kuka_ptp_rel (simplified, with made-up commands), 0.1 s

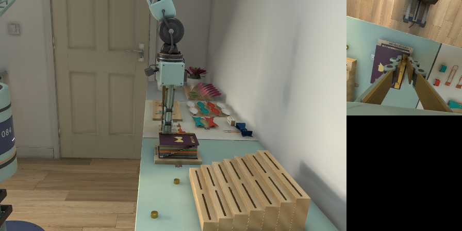R joints 3 41 113 0 26 168, 733 -35 100, 0 0 -100, -15 99 0, 17. Torso joints 149. Base. Camera 701 -1068 466, 5 95 -30, 100 -3 6

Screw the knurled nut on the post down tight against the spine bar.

PTP_REL {A1 0.00, A2 0.00, A3 0.00, A4 0.00, A5 0.00, A6 0.08}
GRIP(32.1)
